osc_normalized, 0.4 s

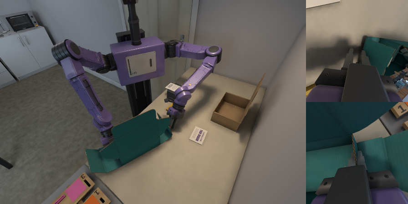R 561 -289 28, 56 11 -82, 18 -98 0, 7. L 501 39 32, 20 -41 -89, 15 -88 45, 23. Base. Camera 976 -211 725, -70 22 -68, 35 93 -6

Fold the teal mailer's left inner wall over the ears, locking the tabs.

[0.000, 0.000, 0.000, 0.000, 0.000, 0.000, 1.00, 0.072, -0.108, 0.182, -0.024, -0.331, 0.171, -0.04, 0.000, 0.000, 0.000]
